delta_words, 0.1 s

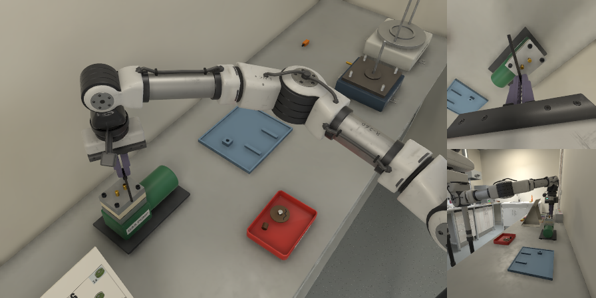R -194 694 547, 1 100 0, -94 1 -35, 4. Base. Camera 866, 2 75 66, 100 -3 0

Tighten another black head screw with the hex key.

R left 2 down 4 near 1 cw 3 close 4 B500500500
